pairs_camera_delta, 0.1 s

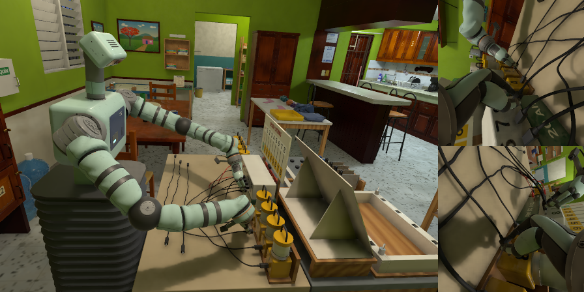R 111 317 933, 36 85 38, -9 -37 92, 2, tips 14 29 105, 13 49 105, 6 38 53. L 103 185 1057, 36 85 38, -9 -38 92, 3, tips 13 -28 104, 13 -49 106, 6 -38 53. Base. Camera 676, 6 -93 -37

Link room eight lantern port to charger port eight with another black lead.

R: position x=+3 y=-1 z=-1 grip=-2 thumb thumb_x=+1 thumb_y=+10 thumb_z=-3 index index_x=+2 index_y=-10 index_z=-3 middle middle_x=+0 middle_y=+0 middle_z=+0 | L: position x=+4 y=+1 z=+0 grip=-3 thumb thumb_x=+1 thumb_y=-10 thumb_z=-3 index index_x=+1 index_y=+10 index_z=-3 middle middle_x=+0 middle_y=+0 middle_z=+0
